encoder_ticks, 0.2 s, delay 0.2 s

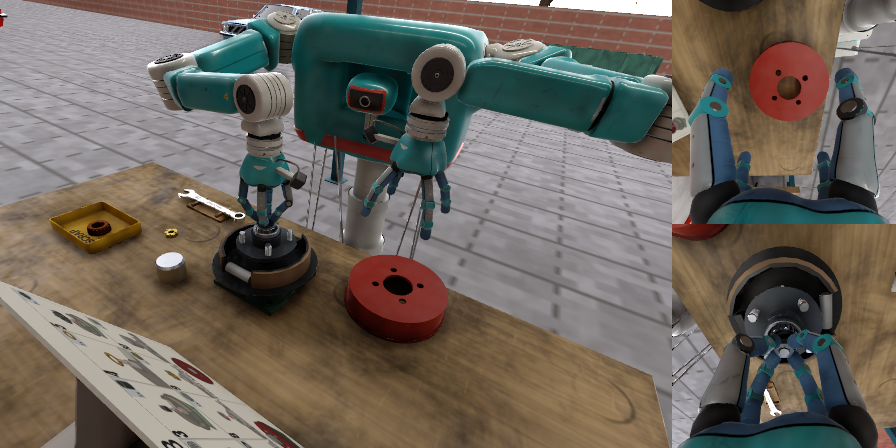R joints 70 27 -63 96 75 -98 141, 425 -60 156, 0 0 -100, 46 -89 0, 15, tips 0 -14 123, 15 0 122, 0 15 122, -14 0 122. L joints 74 56 -63 125 -89 94 -58, 359 181 221, 0 0 -100, -78 -63 1, 126, tips 0 73 123, 72 0 123, 0 -72 123, -73 0 123. Torso joints 492. Base. Camera 872 271 488, -78 -33 -53, -44 89 9
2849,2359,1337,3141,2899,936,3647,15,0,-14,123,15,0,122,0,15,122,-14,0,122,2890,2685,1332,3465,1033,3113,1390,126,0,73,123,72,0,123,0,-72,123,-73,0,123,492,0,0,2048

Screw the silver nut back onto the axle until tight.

2854,2362,1326,3142,2902,946,3577,23,0,-19,123,19,0,122,0,19,122,-19,0,122,2888,2685,1331,3466,1031,3112,1390,126,0,73,124,72,0,124,0,-72,124,-73,0,124,493,0,0,2048
